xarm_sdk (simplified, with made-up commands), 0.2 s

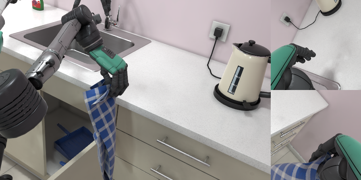R 521 -127 1044, 2 0 -100, 89 -46 1, 0, tips 8 53 118, 22 55 125, 2 64 128, -13 55 123, -28 54 109. L 486 186 1175, 0 0 -100, -100 0 0, 96, tips 15 12 123, 21 -106 124, 4 -106 125, -13 -107 122, -28 -104 102. Camera 361 -842 1485, 26 82 -51, 96 -23 13
right.set_servo_cartesian([520.6, -127.3, 1044.4, 179.2, -0.5, 62.6])
right.set_gripper_position(0)
right.move_thumb(8.2, 52.7, 117.5)
right.move_index(22.2, 54.6, 124.5)
right.move_middle(1.8, 64.0, 127.5)
right.move_ring(-12.7, 54.8, 122.8)
right.move_little(-27.5, 53.6, 109.2)
left.set_servo_cartesian([485.6, 186.1, 1174.7, 180.0, 0.0, -90.0])
left.set_gripper_position(850)
left.move_thumb(15.1, 12.0, 123.1)
left.move_index(21.1, -105.7, 124.2)
left.move_middle(4.0, -106.2, 125.3)
left.move_ring(-12.5, -106.9, 121.5)
left.move_little(-28.1, -104.4, 102.2)

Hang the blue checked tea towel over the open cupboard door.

right.set_servo_cartesian([508.3, -135.0, 998.0, 179.8, -0.1, 52.6])
right.move_thumb(19.8, 76.3, 103.2)
right.move_index(19.5, 34.3, 114.5)
right.move_middle(4.5, 44.4, 118.6)
right.move_ring(-12.6, 52.3, 121.3)
right.move_little(-27.0, 54.0, 109.1)
left.set_servo_cartesian([485.8, 186.9, 1174.2, 180.0, 0.0, -90.0])
